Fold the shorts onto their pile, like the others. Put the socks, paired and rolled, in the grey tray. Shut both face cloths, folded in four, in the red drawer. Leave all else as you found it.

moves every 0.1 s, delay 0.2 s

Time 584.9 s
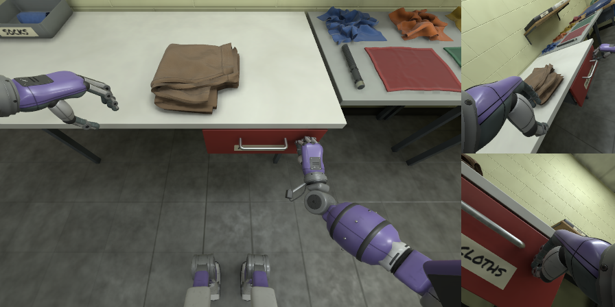C562 R563639336501557582500418557000t514537624i521546623m504544622r488550621e594589230 L428580320512598517443521420043t515482624i521424625m504424625r488424622e374523230 E500562

hold
hold
R501501510
R501501512t500503498
R501500512
Rm499506503
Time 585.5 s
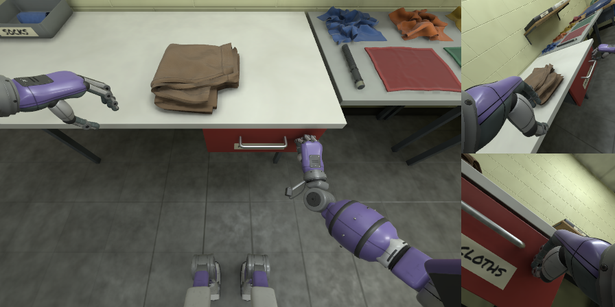C562 R563639338501557582500418557000t514537624i521546623m504544622r488550621e594589232 L428580320512598517443521420043t515482624i521424625m504424625r488424622e374523230 E500562

Rt500503499
hold
hold
R502501509
R502501511
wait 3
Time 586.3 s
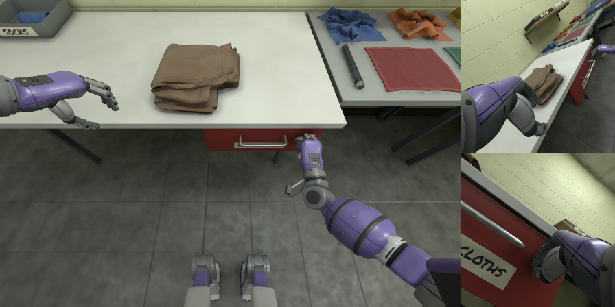C562 R563639339501557582500418557000t514536623i521546623m504543622r488550621e593590233 L428580320512598517443521420043t515482624i521424625m504424625r488424622e374523230 E500562

R502501512
R502501514
Rm499508504
hold
Rt501504499
Rt501503499
R502502512i502508503
R502501503
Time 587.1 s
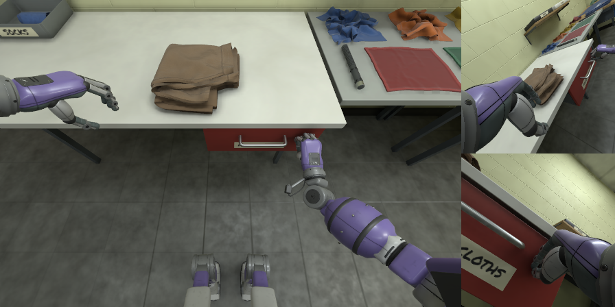C562 R563639339502557582500418557000t514536623i521545622m504542621r488548620e593590233 L428580320512598517443521421043t515482624i521424625m504424625r488424622e374523230 E500562

R501501492
R501499483
R501497476t500502500i500502501
R502492474497500500500t500494502i500508502m500509502r499509502
R504486474494500500500t500478503i501524503m500521502r499520502
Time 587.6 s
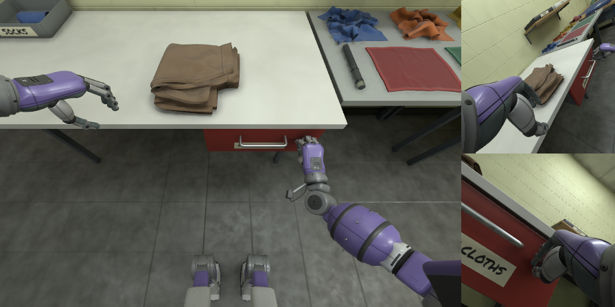C562 R564638334501557582501418557000t515538622i523552625m503550625r488551621e594589229 L428580320512598517443521420043t515482624i521424625m504424625r488424622e374523229 E500562

R505482474493499500500t500469502i500528501m500532501r500531500
R506481474494499500500t500474500i499526499m500523499r501523499
R506481475494500500500t500486499i498515498m500516498
R506482475494500500500r500507499
R505482475494500500500i499502499
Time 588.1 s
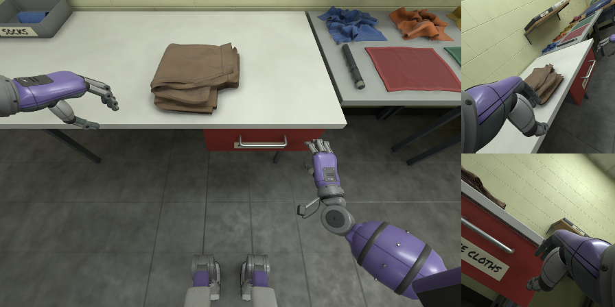C562 R566631319501565576500424565058t515509625i523583627m503581626r488581622e604580218 L428580320512598517443521420043t515482624i521424625m504424625r488424622e374523229 E500562

R505482475494500500500m501501500
R506482475494500500500t500501500
R506482475493500500500i500499500
R506482475493500500500e520462506
R505484477494501500500e518464511
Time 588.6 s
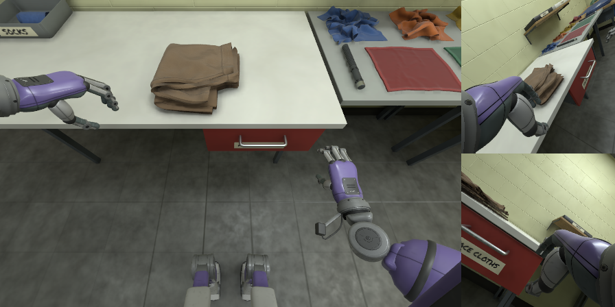C562 R569621305501574567500433574065t515507624i521587626m504586626r487586621e615564212 L428580320512598517443521420043t515482624i521424625m504424625r488424622e374523229 E500562

R503490486e511477509
R501496496499500500500e503492503
hold
hold
hold
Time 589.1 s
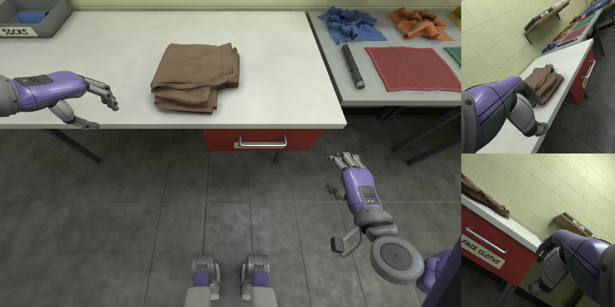C562 R571615297501579561501439579064t515507624i521586626m504586626r487586621e622549215 L428580320512598517443521420043t515482624i521424625m504424625r488424622e374523229 E500562

hold
hold
hold
hold
hold
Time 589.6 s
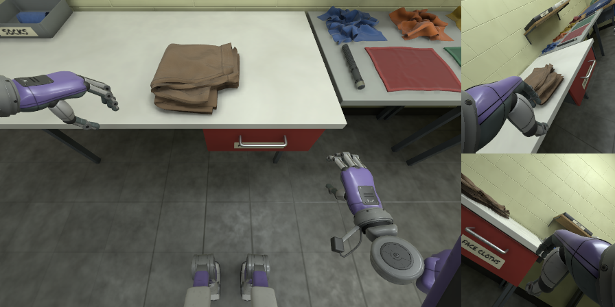C562 R571615297501579562501438579064t515507624i521586626m504586626r487586621e622549215 L428580320512598517443521420043t515482624i521424625m504424625r488424622e374523229 E500562

hold
hold
hold
hold
hold
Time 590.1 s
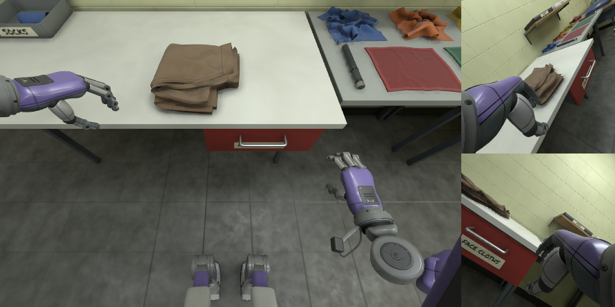C562 R571615297501579562501438579064t515507624i521586626m504586626r487586621e622549215 L428580320512598517443521420043t515482624i521424625m504424625r488424622e374523229 E500562

done
